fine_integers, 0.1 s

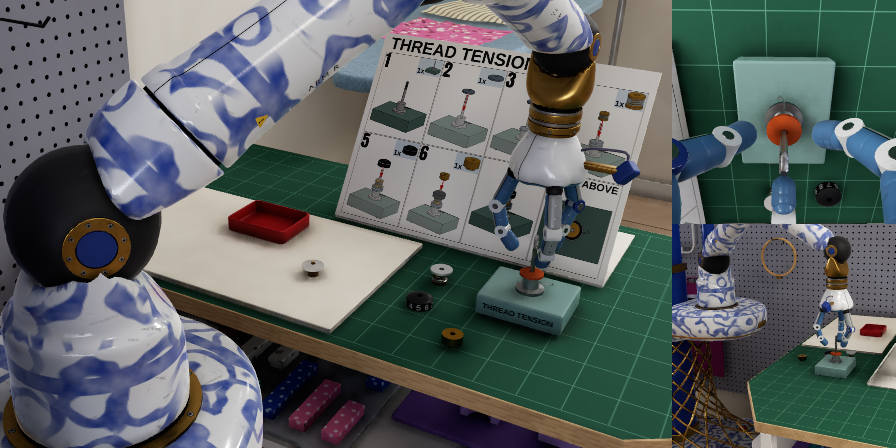R 590 -208 94, 0 0 -100, -87 49 0, 44, tips 0 -30 147, 26 15 147, -26 15 147. Base. Camera -349 -438 551, 80 43 -42, 49 -87 2
58997,-20795,9428,-15817,27130,54,4351,0,-2959,14670,2590,1538,14719,-2568,1460,14706,0,0,0

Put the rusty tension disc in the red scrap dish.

59032,-20823,7137,-15817,27106,2,4388,0,-2967,14669,2595,1549,14714,-2579,1460,14701,3,8,0
